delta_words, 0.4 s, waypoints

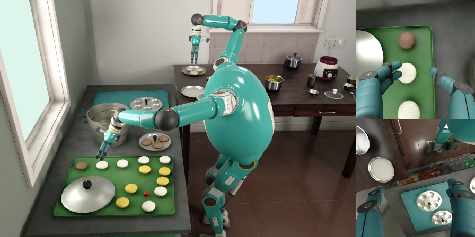R 122 715 1987, 0 100 0, -16 0 -99, 126, tips 0 -75 146, 12 74 147, -12 74 147. L -362 979 1316, -48 87 -10, -1 11 99, 57, tips 0 38 145, 12 -36 146, -12 -36 147. Base. Camera 1046, 1 51 86, 100 -2 0

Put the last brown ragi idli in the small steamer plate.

R right 0 L left 82 down 7 near 30 cw 9 tipleft 2 open 1t500500500i500500500m500500500 B500500500
